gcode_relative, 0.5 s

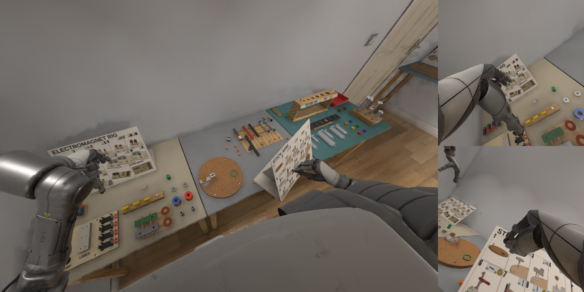R 270 -490 251, 63 38 -68, 65 23 72, 0, tips 19 52 132, 26 57 136, 5 41 128, -11 44 66. L 498 233 392, 0 0 -100, -100 0 0, 104, tips 9 10 133, 25 -112 135, 6 -113 135, -11 -113 131. Base. Head -24 52. Camera 121 -33 850, 56 -25 -79, -41 -91 0

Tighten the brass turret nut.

T1 G91 G1 X-46.0 Y-18.0 Z-107.0 A-4.6 B2.5 C-2.3 S0.0
T1 M100 (thumb) 0.2 0.0 -0.3
T1 M100 (index) -0.1 -0.3 0.3
T1 M100 (middle) 0.4 1.0 1.3
T1 M100 (ring) 0.0 1.5 -4.7
